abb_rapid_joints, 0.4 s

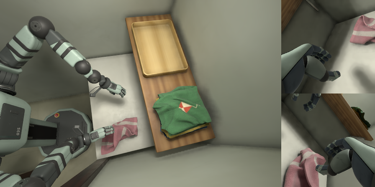R joints 124 9 27 127 10 68 -18, 516 -62 130, 53 14 -83, 81 22 55, 43, tips 13 11 104, 18 67 105, 3 68 105, -11 68 102. L joints 123 35 47 103 31 12 -44, 587 140 164, 13 -4 -99, -93 34 -14, 41, tips 12 -12 104, 17 -66 105, 3 -67 106, -10 -67 102. Torso joints 675. Base. Camera 617 -123 965, 13 31 -94, 99 -11 10
T_ROB_R: MoveAbsJ [124.3,8.6,26.7,127.0,9.7,68.4,-17.9], vmax, fine, tool0;
T_ROB_R: g_MoveTo 43.4;
T_ROB_R: Set_thumb [12.6,11.4,104.2];
T_ROB_R: Set_index [18.0,67.1,105.4];
T_ROB_R: Set_middle [3.2,67.7,105.5];
T_ROB_R: Set_ring [-10.7,67.8,102.1];
T_ROB_L: MoveAbsJ [123.3,34.5,47.0,103.4,30.8,11.7,-43.6], vmax, fine, tool0;
T_ROB_L: g_MoveTo 41.5;
T_ROB_L: Set_thumb [12.5,-12.4,104.4];
T_ROB_L: Set_index [17.3,-66.2,105.5];
T_ROB_L: Set_middle [3.4,-66.7,105.6];
T_ROB_L: Set_ring [-10.5,-66.8,102.0];
Set_torso [675.0];
Set_base [0.0,0.0,0.0];

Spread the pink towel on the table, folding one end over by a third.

T_ROB_R: MoveAbsJ [129.1,3.1,17.1,124.0,-6.9,56.7,-26.4], vmax, fine, tool0;
T_ROB_R: g_MoveTo 35.2;
T_ROB_R: Set_thumb [12.6,15.3,104.2];
T_ROB_R: Set_index [18.0,64.8,105.4];
T_ROB_R: Set_middle [3.2,65.2,105.5];
T_ROB_R: Set_ring [-10.8,65.1,102.1];
T_ROB_L: MoveAbsJ [123.4,34.4,47.1,103.3,30.9,11.6,-43.6], vmax, fine, tool0;
T_ROB_L: g_MoveTo 41.7;
T_ROB_L: Set_thumb [12.6,-12.2,104.4];
T_ROB_L: Set_index [17.3,-66.4,105.5];
T_ROB_L: Set_middle [3.4,-66.8,105.6];
T_ROB_L: Set_ring [-10.4,-67.0,102.0];
Set_base [0.1,0.0,0.0];
